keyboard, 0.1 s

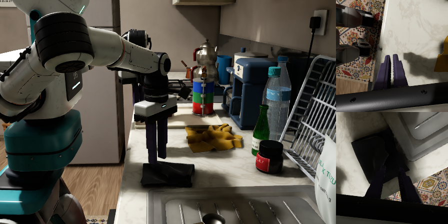R -28 369 787, 1 100 2, -59 2 -80, 31. L -99 324 1033, 0 100 0, 92 0 39, 6. Base. Camera 446, 0 29 96, 100 0 0

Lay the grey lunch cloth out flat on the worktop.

R> a2 f1 s3 q3 x3 L> z2
